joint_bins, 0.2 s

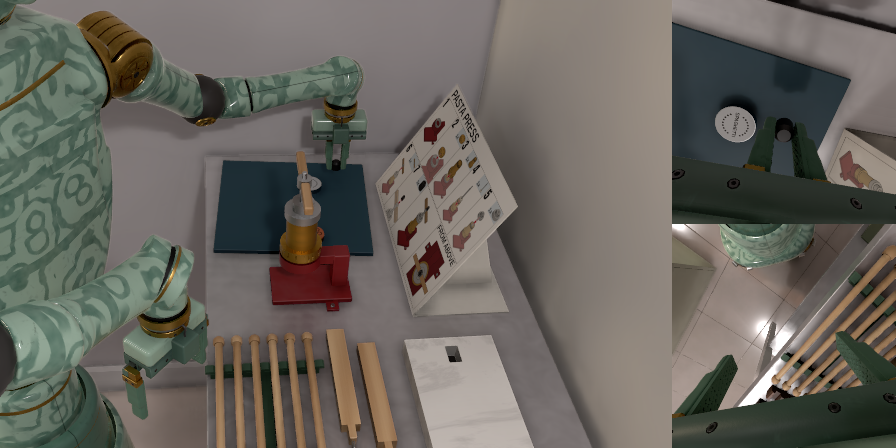R joints 95 8 -110 107 109 -84 124, 348 15 149, 0 0 -100, 0 100 0, 110. L joints -10 45 52 68 78 -117 -64, 179 721 59, 0 1 -100, 78 63 1, 19. Torso joints 382. Base. Camera 884 -502 1039, -38 67 -63, 84 54 7

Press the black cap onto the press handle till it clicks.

128 128 128 128 128 128 128 255 115 125 133 173 165 87 178 0 128 128 128 128
